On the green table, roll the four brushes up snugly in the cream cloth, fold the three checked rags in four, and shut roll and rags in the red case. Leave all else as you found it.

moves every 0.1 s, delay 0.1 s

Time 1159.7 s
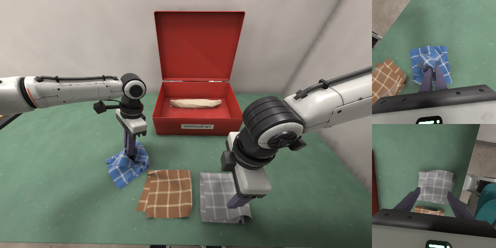C546 R531602285500600500498500400090e601506285 L444612319475594477433500574010e401533292 E500546

L496504502505500494500
L497504502505500494500
L497504501505500494500
L497504500505500494500
L497504501505500494500
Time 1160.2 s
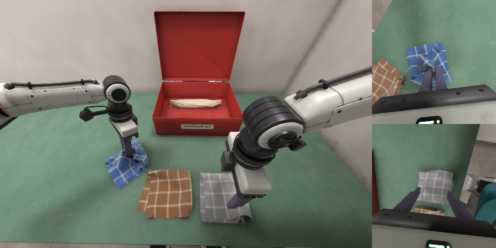C546 R531602285500600500498500400090e601506285 L442614320484598486433500575010e392534286 E500546

L497504501505500494500
L497504501505500494500
L498504501506500494500
L498503501505500495500
L498502501503500497500
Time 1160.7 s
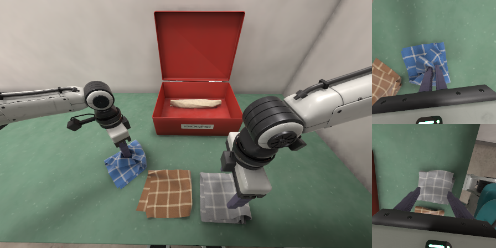C546 R531602285500600500498500400090e601506285 L441616320497600497433500575010e383536278 E500546

hold
hold
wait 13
L500501500
L500503500
L500504500
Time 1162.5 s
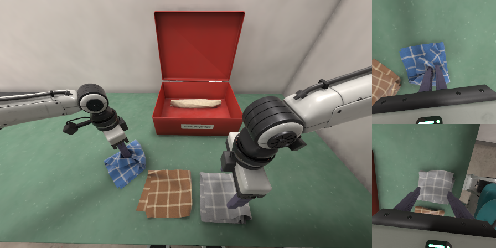C546 R531602285500600500498500400090e601506285 L440617320499600500433500575010e381536276 E500546

L500503500
L500503500
L500503500500500500510
L501502499500500500505
L501500498500500500509
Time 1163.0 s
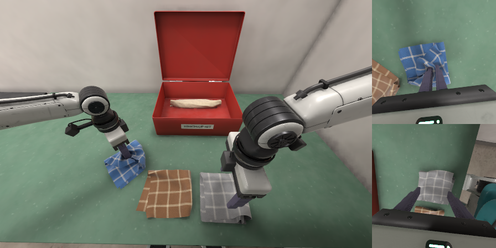C546 R531602285500600500498500400090e601506285 L440618320499600500433500575010e382537276 E500546

L501500498
L501500499500500500514
L502500498
L502499498500500500504
L501500498
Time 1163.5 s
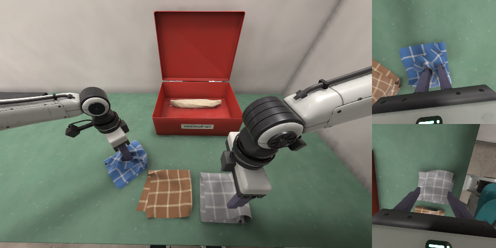C546 R531602285500600500498500400090e601506285 L441618320499600500433500575024e382537276 E500546

L501501498500500500505
L501503498
L502504499500500500504
L502504499
L501504498500500499505
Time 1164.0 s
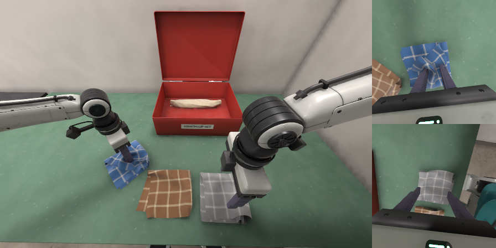C546 R531602285500600500498500400090e601506285 L442619319499600500433500575037e382538276 E500546

L502503497
L502503497499500500505
hold
L501502498
hold
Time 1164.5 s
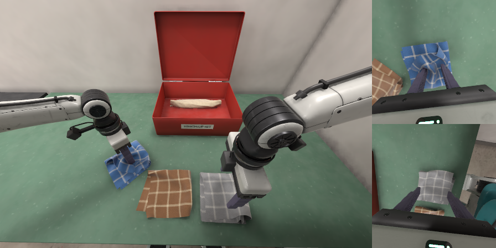C546 R531603285500600500498500400090e601506285 L442619318500600500433500575046e382538276 E500546

hold
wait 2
L500503498500500500504
L501503498
L502503497500500500509
hold
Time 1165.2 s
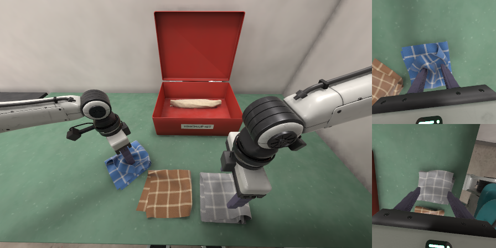C546 R531602285500600500498500400090e601506285 L443619318500600500433500574049e382538276 E500546

L501503498499500500505
L501503497
L502503497500500500504
L502503497
L501502498499500500505
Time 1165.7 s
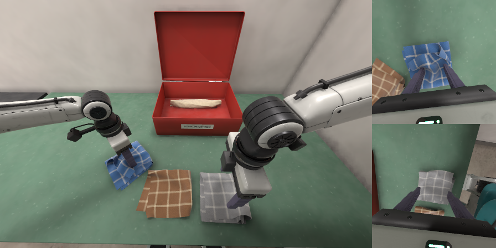C546 R531602285500600500498500400090e601506285 L444619317500600500433500574063e382538276 E500546

L501502498
L501503498500500500505
L502502497
L501502497500500500504
L501502498
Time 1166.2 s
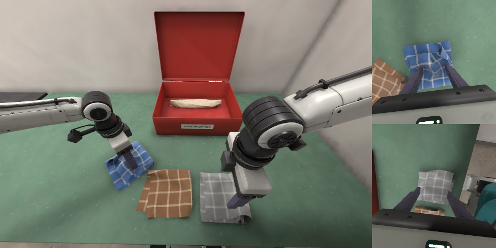C546 R531602285500600500498500400090e601506285 L445619316500600500433500574072e382538277 E500546

L501502498499500500505
L502503497
L502503497500500500505
hold
L501503498500500500505
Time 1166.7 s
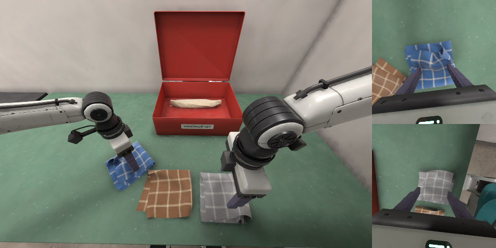C546 R531602285500600500498500400090e601506285 L445619315500600500433500574085e382538277 E500546

L501503497
L501503498
hold
L500503499
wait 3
L500496500
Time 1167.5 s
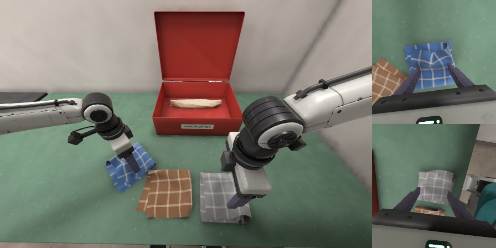C546 R531602285500600500498500400090e601506285 L446619314500600500433500574090e382538277 E500546

L500492499
L499490499
L499489499500500500490
L496490496
L492493493500500501480
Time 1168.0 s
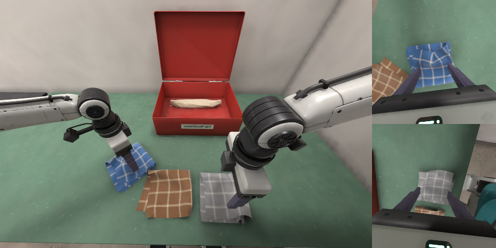C546 R531602285500600500498500400090e601506285 L446615314500600500433500574090e382537276 E500546

L490495492
L490495491500500500490
L490495491
L491495492
L494497495
